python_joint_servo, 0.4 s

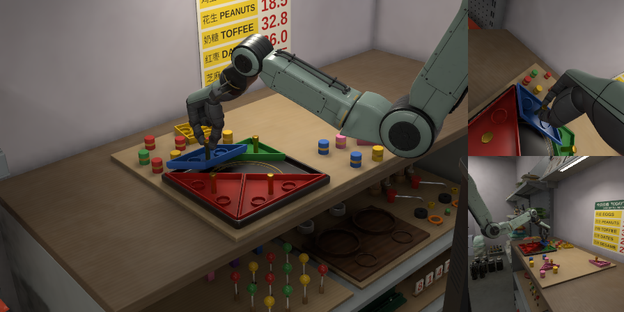R joints -61 18 95 -10 -75 15, 392 538 97, 3 3 -100, 69 72 4, 2, tips 19 40 148, 21 70 150, 8 53 78, -13 50 69. Torso joints 745. Base. Camera -898 451 726, 89 2 -46, 0 -100 -4
arm.servo_j([-1.071, 0.307, 1.662, -0.175, -1.302, 0.257])
arm.gripper.move(0.002)
arm.move_thumb(0.019, 0.040, 0.148)
arm.move_index(0.021, 0.070, 0.150)
arm.move_middle(0.008, 0.053, 0.078)
arm.move_ring(-0.013, 0.050, 0.069)
torso.move(0.745)
base.move(0.000, 0.000, 0.000)

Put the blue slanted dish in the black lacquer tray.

arm.servo_j([-1.075, 0.308, 1.633, -0.186, -1.294, 0.291])
arm.gripper.move(0.000)
arm.move_thumb(0.020, 0.047, 0.146)
arm.move_index(0.022, 0.064, 0.148)
arm.move_middle(0.008, 0.053, 0.079)
arm.move_ring(-0.013, 0.050, 0.070)
